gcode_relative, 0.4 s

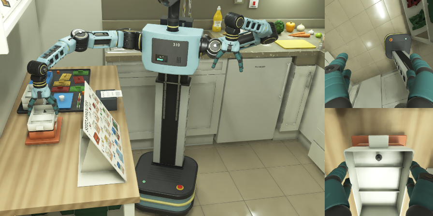R 528 -537 96, 1 0 -100, -37 93 0, 109, tips 19 -62 132, 19 62 131, -19 62 131, -19 -62 131. L 260 309 325, 0 0 -100, -8 -100 0, 112, tips 19 66 131, 19 -66 131, -19 -66 131, -19 66 131. Base. Camera 1809 266 927, -86 -15 -49, -19 98 4

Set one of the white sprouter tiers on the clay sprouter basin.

T1 G91 G1 X-0.2 Y-0.2 Z-11.4 A0.3 B-0.3 C0.0 S93.9
